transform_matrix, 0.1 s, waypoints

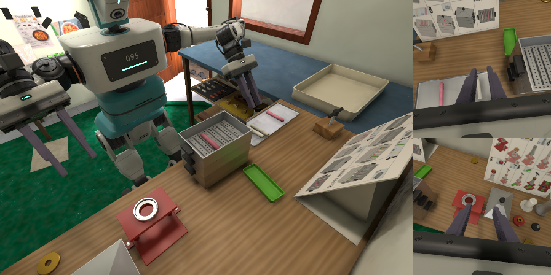R 449 -316 271, 66 7 -74, 10 -99 0, 52. L 510 257 171, 63 -6 -77, -10 -100 0, 25. Base. Camera 858 -307 600, -54 49 -68, 69 72 -3
right matrix: 0.740 0.105 0.664 0.449 0.075 -0.994 0.073 -0.316 0.668 -0.004 -0.744 0.271; gripper: 0.052
left matrix: 0.768 -0.096 0.634 0.510 -0.073 -0.995 -0.062 0.257 0.637 0.001 -0.771 0.171; gripper: 0.025
base: 0.000 0.000 0.000

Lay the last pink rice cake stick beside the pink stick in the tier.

right matrix: 0.735 0.112 0.669 0.450 0.083 -0.994 0.075 -0.316 0.673 0.000 -0.740 0.271
left matrix: 0.765 -0.125 0.631 0.513 -0.094 -0.992 -0.083 0.390 0.637 0.004 -0.771 0.108
